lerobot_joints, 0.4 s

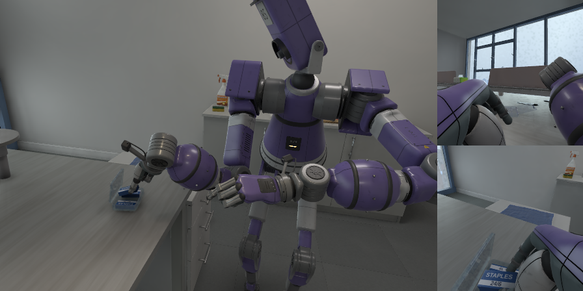R joints 67 -8 29 104 -79 -115 104, 412 -441 52, 15 -46 -87, -95 -32 0, 12, tips 15 28 124, 15 66 125, 7 45 63, -10 42 56. L joints 101 32 -89 111 0 -16 106, 491 -148 123, -1 -80 -60, -74 41 -53, 25, tips 15 -19 125, 15 -75 125, 6 -43 74, -10 -40 66. Torso joints 296. Camera 1025 3 459, -90 -27 -34, -30 95 5
{"right_j1.pos": 66.7, "right_j2.pos": -7.9, "right_j3.pos": 28.5, "right_j4.pos": 104.0, "right_j5.pos": -78.9, "right_j6.pos": -115.0, "right_j7.pos": 104.5, "right_grip.pos": 13, "right_thumb_x.pos": 15.2, "right_thumb_y.pos": 28.2, "right_thumb_z.pos": 124.1, "right_index_x.pos": 15.1, "right_index_y.pos": 66.0, "right_index_z.pos": 125.0, "right_middle_x.pos": 6.7, "right_middle_y.pos": 44.7, "right_middle_z.pos": 62.9, "right_ring_x.pos": -10.4, "right_ring_y.pos": 42.2, "right_ring_z.pos": 56.3, "left_j1.pos": 101.5, "left_j2.pos": 32.1, "left_j3.pos": -88.6, "left_j4.pos": 110.8, "left_j5.pos": 0.0, "left_j6.pos": -16.3, "left_j7.pos": 106.3, "left_grip.pos": 27, "left_thumb_x.pos": 15.0, "left_thumb_y.pos": -18.6, "left_thumb_z.pos": 124.8, "left_index_x.pos": 14.9, "left_index_y.pos": -75.0, "left_index_z.pos": 125.4, "left_middle_x.pos": 5.9, "left_middle_y.pos": -43.2, "left_middle_z.pos": 74.1, "left_ring_x.pos": -9.7, "left_ring_y.pos": -40.4, "left_ring_z.pos": 66.3, "t1.pos": 296.3}

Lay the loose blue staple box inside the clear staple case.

{"right_j1.pos": 66.7, "right_j2.pos": -8.0, "right_j3.pos": 29.2, "right_j4.pos": 100.7, "right_j5.pos": -78.8, "right_j6.pos": -114.6, "right_j7.pos": 107.9, "right_grip.pos": 0, "right_thumb_x.pos": 16.1, "right_thumb_y.pos": 39.1, "right_thumb_z.pos": 121.3, "right_index_x.pos": 16.7, "right_index_y.pos": 55.0, "right_index_z.pos": 122.2, "right_middle_x.pos": 6.7, "right_middle_y.pos": 44.8, "right_middle_z.pos": 62.8, "right_ring_x.pos": -10.4, "right_ring_y.pos": 42.2, "right_ring_z.pos": 56.2, "left_j1.pos": 101.5, "left_j2.pos": 32.1, "left_j3.pos": -88.6, "left_j4.pos": 110.8, "left_j5.pos": 0.0, "left_j6.pos": -16.3, "left_j7.pos": 106.3, "left_grip.pos": 26, "left_thumb_x.pos": 15.0, "left_thumb_y.pos": -18.8, "left_thumb_z.pos": 124.8, "left_index_x.pos": 14.7, "left_index_y.pos": -75.1, "left_index_z.pos": 125.4, "left_middle_x.pos": 5.8, "left_middle_y.pos": -43.3, "left_middle_z.pos": 73.7, "left_ring_x.pos": -9.7, "left_ring_y.pos": -39.6, "left_ring_z.pos": 65.8, "t1.pos": 296.4}
